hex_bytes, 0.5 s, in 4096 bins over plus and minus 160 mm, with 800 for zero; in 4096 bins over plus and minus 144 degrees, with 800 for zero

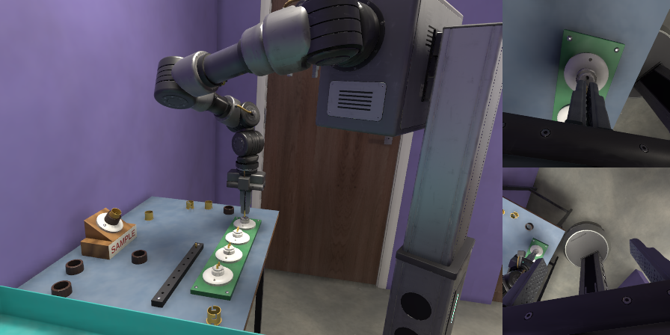R 188 -31 1232, 0 100 0, 85 0 53, 110. L -2 386 926, 0 100 0, 98 0 -20, 3. Camera 453, 1 26 97, 100 -4 0

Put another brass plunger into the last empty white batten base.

8007FF8008008008000007F97FE89A800800800FF6
